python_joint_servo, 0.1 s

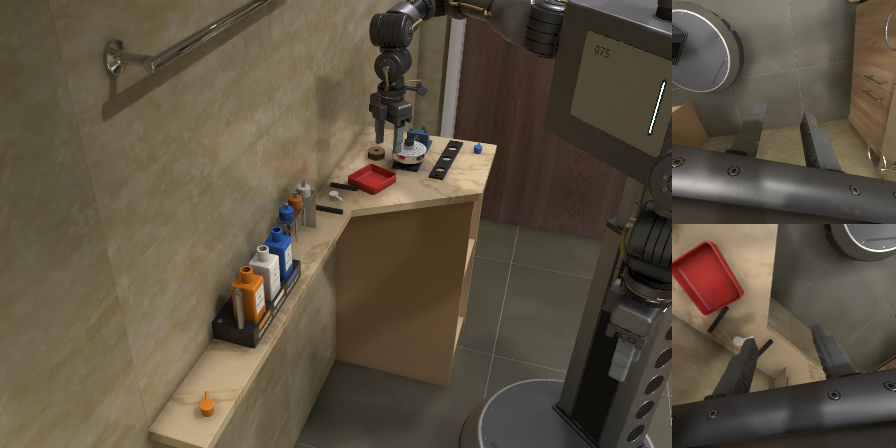R joints 96 90 -106 127 -81 -7 118, 300 -515 1004, 1 0 -100, -15 99 0, 58. L joints 122 50 -128 121 -69 10 88, 447 361 1092, 0 0 -100, 93 37 0, 38. Torso joints 846. Base. Camera 1095 758 1743, -38 -74 -55, -89 45 0
right.servo_j([1.675, 1.566, -1.858, 2.222, -1.417, -0.119, 2.064])
right.gripper.move(0.058)
left.servo_j([2.123, 0.873, -2.236, 2.107, -1.203, 0.180, 1.534])
left.gripper.move(0.038)
torso.move(0.846)
base.move(0.000, 0.000, 0.000)

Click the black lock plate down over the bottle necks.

right.servo_j([1.635, 1.740, -1.818, 2.252, -1.454, -0.120, 1.847])
left.servo_j([2.121, 0.873, -2.237, 2.107, -1.202, 0.177, 1.534])
torso.move(0.848)
base.move(0.000, 0.000, 0.001)
